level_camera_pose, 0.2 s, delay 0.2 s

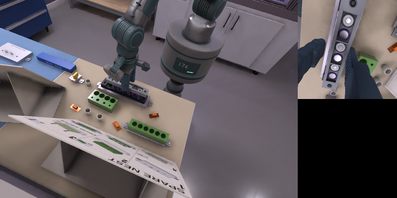R -24 524 454, 0 100 0, -36 0 -93, 44. Base. Camera 605, 11 79 61, 99 -14 0
R494631364500600500464500407044 B500500500

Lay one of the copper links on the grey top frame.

R493624363500600499464499407028
